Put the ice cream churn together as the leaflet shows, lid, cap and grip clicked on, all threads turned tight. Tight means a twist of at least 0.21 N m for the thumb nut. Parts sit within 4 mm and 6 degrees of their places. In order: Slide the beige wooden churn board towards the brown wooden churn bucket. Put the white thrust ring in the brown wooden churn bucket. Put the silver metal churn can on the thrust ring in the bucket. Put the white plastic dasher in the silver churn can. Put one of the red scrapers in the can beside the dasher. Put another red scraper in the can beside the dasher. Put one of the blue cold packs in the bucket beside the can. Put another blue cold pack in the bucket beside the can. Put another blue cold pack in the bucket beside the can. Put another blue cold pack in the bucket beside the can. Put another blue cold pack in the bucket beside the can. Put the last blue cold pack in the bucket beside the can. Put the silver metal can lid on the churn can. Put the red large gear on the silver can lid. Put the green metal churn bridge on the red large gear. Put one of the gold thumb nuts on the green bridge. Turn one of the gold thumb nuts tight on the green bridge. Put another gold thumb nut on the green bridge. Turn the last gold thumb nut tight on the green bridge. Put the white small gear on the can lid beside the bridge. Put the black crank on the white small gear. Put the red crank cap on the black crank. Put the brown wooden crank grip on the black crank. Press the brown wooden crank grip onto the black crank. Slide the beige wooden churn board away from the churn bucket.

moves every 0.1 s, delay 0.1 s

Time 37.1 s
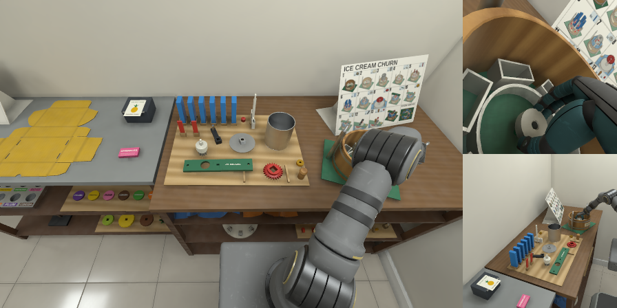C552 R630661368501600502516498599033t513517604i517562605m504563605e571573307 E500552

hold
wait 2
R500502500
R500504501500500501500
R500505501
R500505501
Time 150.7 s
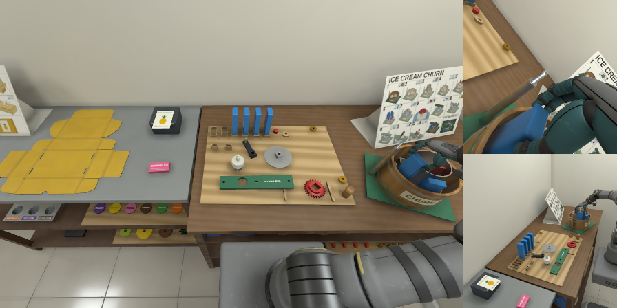C552 R649629345499599512482488598043t512511604i521566605m505566605e596574267 E500552

R500505500t503523496
R500506500
R499506500
R499507501
R499506501
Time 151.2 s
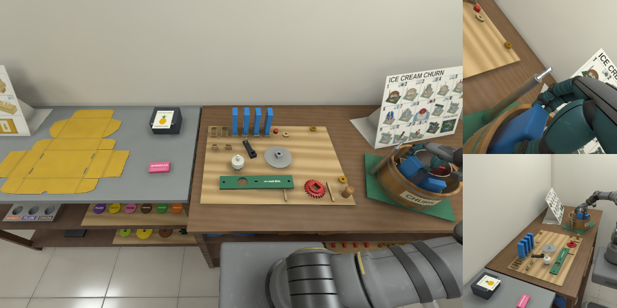C552 R649632345499599512482488598043t513511605i521566605m505566605e597575267 E500552

R500506501
R500506500
R500506500
R499506500
R499506500
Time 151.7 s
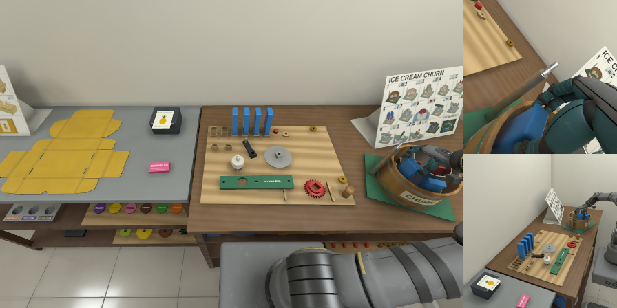C552 R649635345499599512482488598043t513511605i521566605m505566605e597576266 E500552

R499507501
R500507501
R500507501t501524496
R499506500
hold
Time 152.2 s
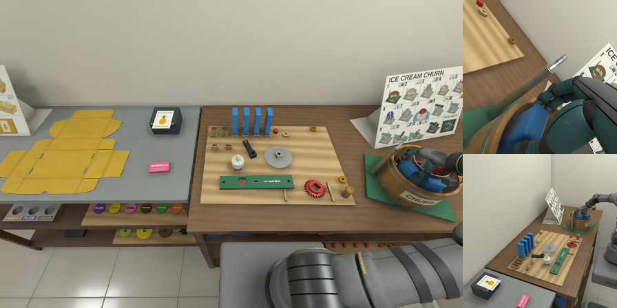C552 R649639345499599512482488598043t513511605i521566605m505566605e598577266 E500552

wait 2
R500500501
hold
Rt501518497i499492499m500492498
Rt500506500i500497500m500497500
Rt500499500i500501500m500501500
Rt500499500i500501500m500501500
Rt500499500i500502500m500502500
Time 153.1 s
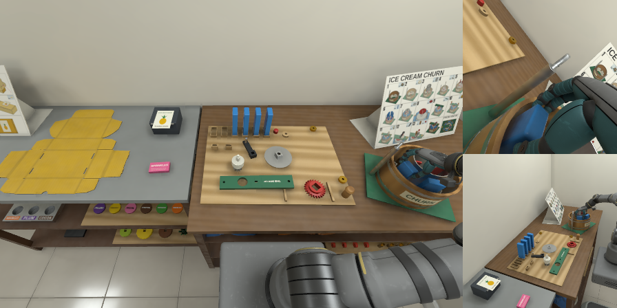C552 R649639345499599512482488598044t513510605i521567605m505567605e598577266 E500552

Rt500498500i500502500m500502500
Rt500495500i500506500m500506500
Rt500491500i500509500m500510500
Rt500493500m500508500
Ri499504500
R500499500t500499499
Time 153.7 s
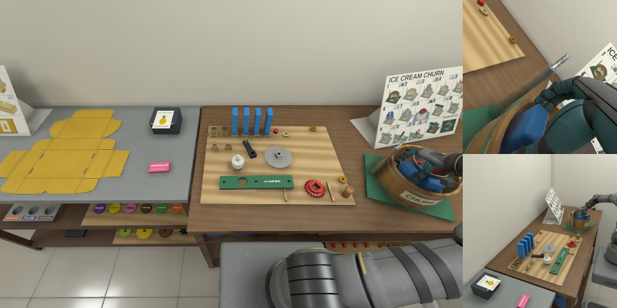C552 R649639345499599512482488598065t513500605i521577605m505578605e598578266 E500552

R500492500
R499483499
R491472494
R481467488
R465471486
R452481489500500501500
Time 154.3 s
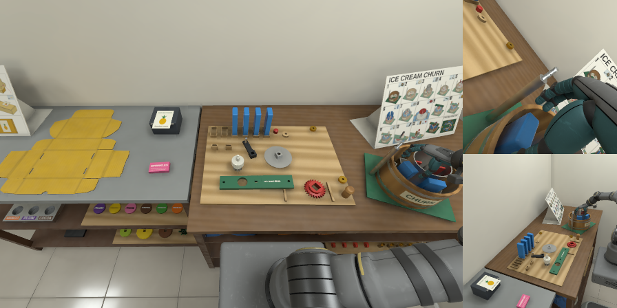C552 R646631343499599512482488598065t513500604i520578605m505578605e595572264 E500552

R443491502500501501500
R440497516500502501500e472473492
R439500526500502501500
R440500529500502501500
R440500529500502501500
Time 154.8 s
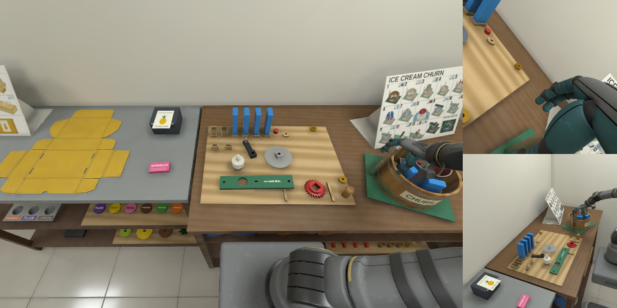C552 R626626344499599513484487598065t513500604i520578605m505578605e582558258 E500552

R440500529500502500500
R440500529500502500500
R441500529500502500500
R441499529501502501500
R441499529501502501500
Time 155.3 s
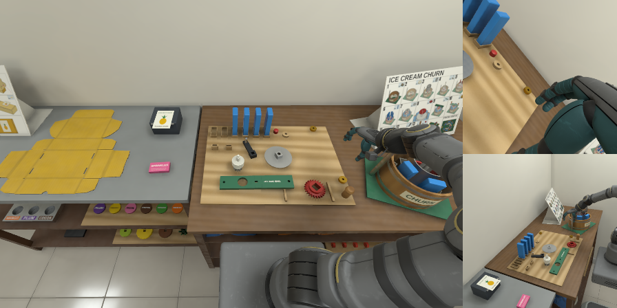C552 R597627357499599513488488598065t513500604i520578605m505578605e571551263 E500552

R441499528501502501500
R441500528500502500500
R441500529500502500500
R440499529500502500500
R441499530501503500500
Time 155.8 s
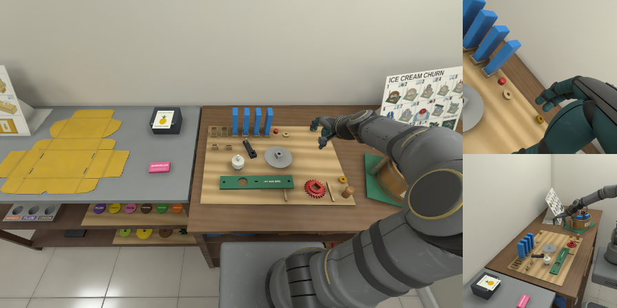C552 R574626368499599513491487599065t513500604i520578605m505578605e561547271 E500552

R441499530
R442499532501502500500
R443499535501502501500
R444499537500502501500
R445499539500502500500
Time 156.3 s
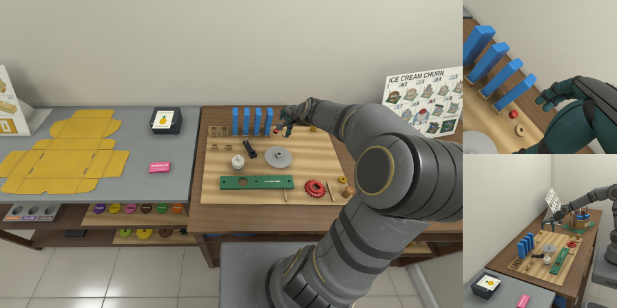C552 R547626383499599513495486599065t513500604i520578605m505578605e550547281 E500552

R446499540500502500500
R447499541501502500500
R448500541501502500500
R448500540501502500500
R448501540
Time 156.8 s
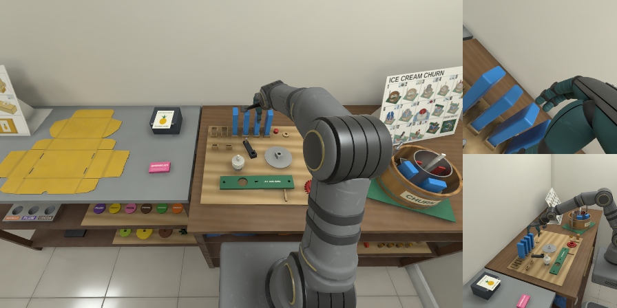C552 R524626400500599513498487599065t513500604i520578605m505578605e539554296 E500552

R451502538501502501500
R464508528
R480513515
R494512505
hold
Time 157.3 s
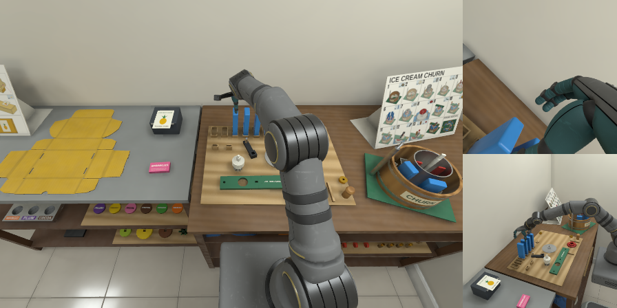C552 R506627414500599514500486599065t513500604i520578605m505578605e529565308 E500552

R501502500500500500500
hold
hold
R501507500
R502515501
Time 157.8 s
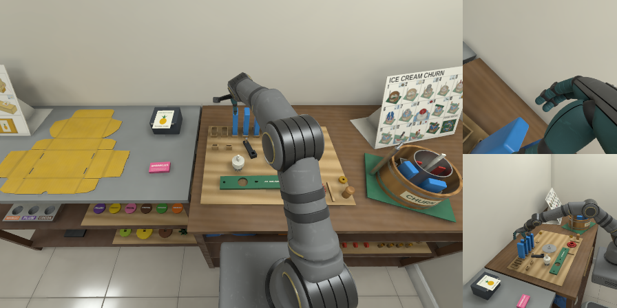C552 R505630414500599514500486599065t513500604i520578605m505578605e528566309 E500552

R502520501
R502520501
R501518500
R501517500
R501512500
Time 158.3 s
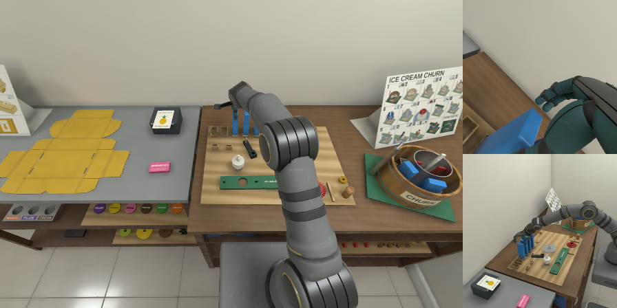C552 R505638415500599514500486599065t513500604i520578605m505578605e527568310 E500552

hold
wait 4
R502499499
hold
hold
hold
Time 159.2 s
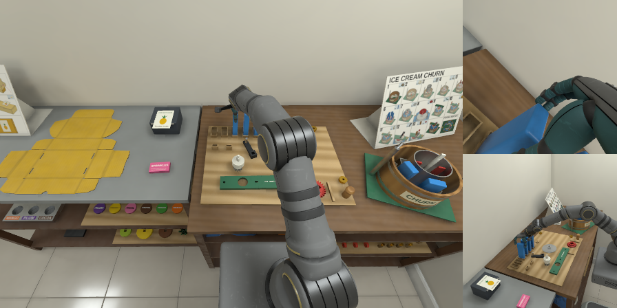C552 R506640415500599514500486599065t513500604i520578605m505578605e526569311 E500552

hold
Rt500508500i500494500m500494500
Rt500513500i500489500m500489500
Rt500514500i500488500m500488500
Rt500503500i500499500m500499500
Rt500508500i500497500m500498500
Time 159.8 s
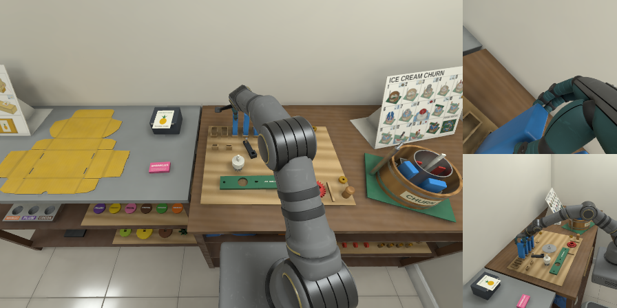C552 R506640415500599514500486599046t513510604i520569605m505569605e526569311 E500552

Rt501517498i499493499m500494498
Rt501521497i499489499m500490498
hold
R501496500t502522495i499487498m500488497
R501491500e505497499
R501485500
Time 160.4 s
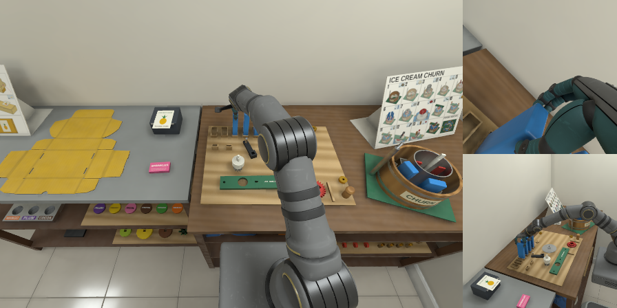C552 R506640414500599514500486599043t513513605i520568605m505568605e527569311 E500552

R501482500m500489498
R501481500
R501481500
R501483500
hold
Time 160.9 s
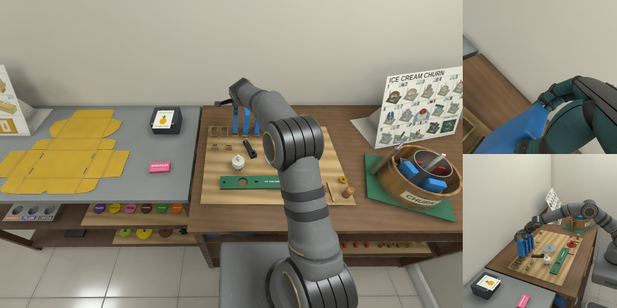C552 R506633414500599514500486599043t513512604i520568605m505568605e529567310 E500552

hold
hold
hold
R501488500
R501474500
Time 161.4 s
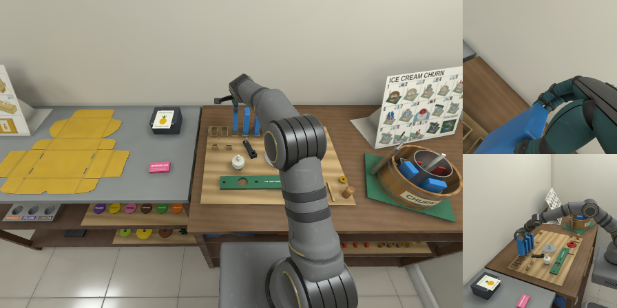C552 R506631414500599514500486599043t513512604i520568605m505568605e529566309 E500552

R501455500
R501441500
R500434500
R501431499
R505432497500501500500
